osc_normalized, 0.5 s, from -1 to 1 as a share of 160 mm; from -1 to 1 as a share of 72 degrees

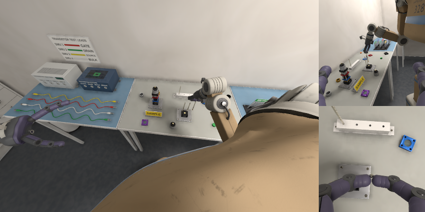R 316 -436 135, 33 -24 -91, -58 -82 0, 1, tips 0 -9 130, 0 8 130. L 375 159 332, -23 -97 -7, -96 24 -12, 126, tips 0 75 146, 0 -74 147. Base. Camera 78 -36 646, 50 -29 -81, -50 -87 0

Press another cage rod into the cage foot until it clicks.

[-0.060, 0.302, 0.177, 0.000, -0.007, 0.114, 1.00, 0.000, 0.000, 0.000, 0.000, 0.000, 0.000, -0.002, 0.001, 0.000, 0.000, 0.000, 0.000, -1.00, 0.000, 0.000, 0.000, 0.000, 0.000, 0.000, 0.000, 0.000, 0.000]
